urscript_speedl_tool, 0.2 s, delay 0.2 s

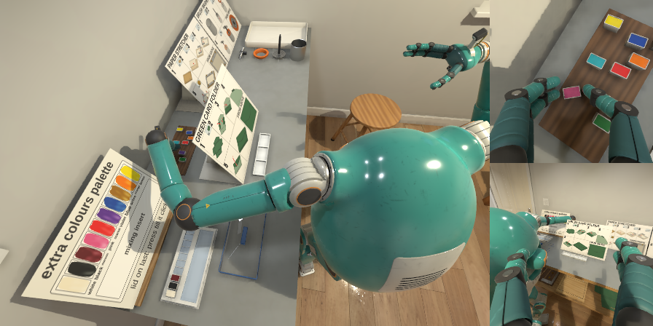R 501 458 610, -98 11 -16, -17 -12 98, 126, tips 0 -75 146, 12 74 147, -12 74 147. L -397 805 590, -24 87 43, 95 10 31, 34, tips 0 26 145, 12 -25 147, -12 -25 147. Base. Camera 847, -6 84 54, 100 7 0

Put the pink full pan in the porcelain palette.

speedl(in_tool([0.000, 0.000, 0.000, 0.00, 0.00, 0.00]), a=5) # right
rq_move(0) # right
set_thumb([0.000, 0.000, 0.000]) # right
set_index([0.000, 0.000, 0.000]) # right
set_middle([0.000, 0.000, 0.000]) # right
speedl(in_tool([-0.020, 0.010, 0.034, 0.00, 0.00, 0.00]), a=5) # left
rq_move(179) # left
set_thumb([0.000, 0.000, 0.000]) # left
set_index([0.000, 0.000, 0.000]) # left
set_middle([0.000, 0.000, 0.000]) # left
set_base([0.000, 0.000, 0.00])
